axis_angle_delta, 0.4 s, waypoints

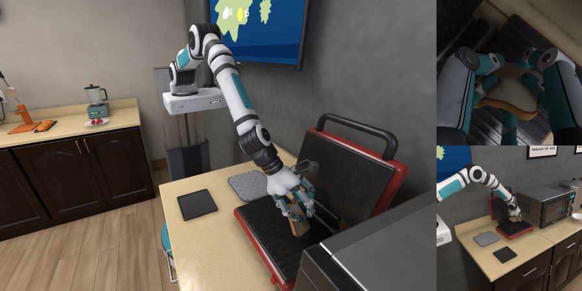R 817 148 1055, 47 40 -79, -11 -86 -50, 31, tips 0 -23 147, 23 -7 146, 14 19 147, -14 19 147, -23 -8 147. Camera 1127 -222 1492, -84 31 -45, 37 93 -5

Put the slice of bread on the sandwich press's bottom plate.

position: 0.1 0.0 0.1; gripper: 4.4; thumb: 0.0 -0.8 0.0; index: 0.7 -0.3 0.0; middle: 0.4 0.6 0.0; ring: -0.5 0.7 -0.1; little: -0.7 -0.2 0.0
